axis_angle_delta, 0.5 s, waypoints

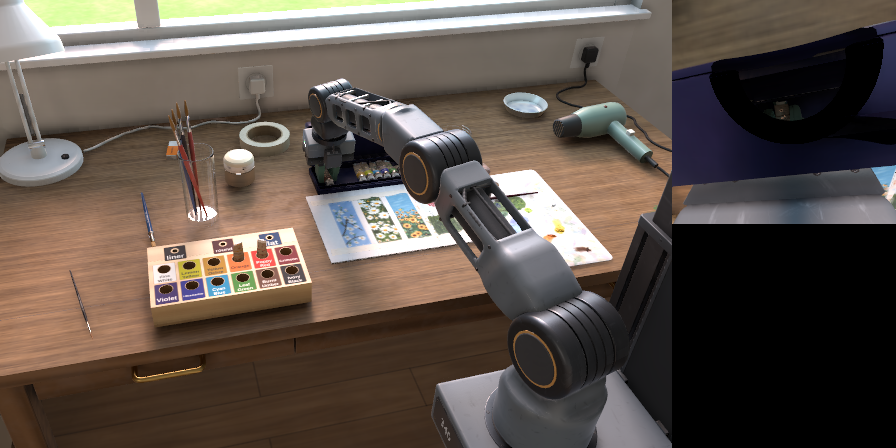R 207 -653 18, -1 -20 -98, -100 2 1, 17. Base. Camera 525 496 794, -23 -76 -61, -96 27 3

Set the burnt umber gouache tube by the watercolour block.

position: 0.3 4.0 3.5; gripper: 0.7
base: 0.0 0.0 0.0
